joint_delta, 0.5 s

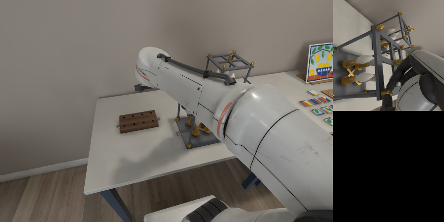R joints -14 -19 121 -77 94 28, 425 -94 1085, -27 -39 -88, 76 -65 6, 2, tips 24 49 154, 26 81 157, 9 64 89, -14 61 79, -31 59 72. Torso joints 424. Base. Head -14 43. Camera 20 136 1497, 71 -18 -68, -25 -97 0

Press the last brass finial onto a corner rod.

R501501501501499500506t500494500i499506500m500500501r500500501l501499501 B500500500
